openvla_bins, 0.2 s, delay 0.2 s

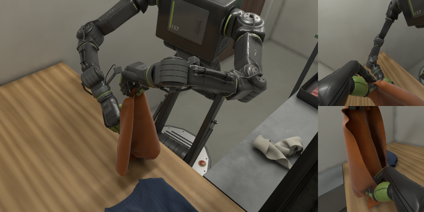R -86 72 1113, 67 54 51, 1 68 -73, 0, tips 15 41 125, 22 50 126, 5 48 126, -12 47 122, -28 49 109. L -68 -47 949, -26 58 77, 61 72 -34, 0, tips 15 -40 125, 22 -50 126, 7 -50 126, -13 -47 122, -28 -49 109. Base. Camera 964, 11 -73 -67

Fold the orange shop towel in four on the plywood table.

121 117 130 127 131 136 0 128 128 128 128 128 128 128 128 128 128 128 128 128 128 128 126 129 126 128 119 118 0 128 128 128 128 128 128 128 128 128 128 128 128 128 128 128 128 128 128
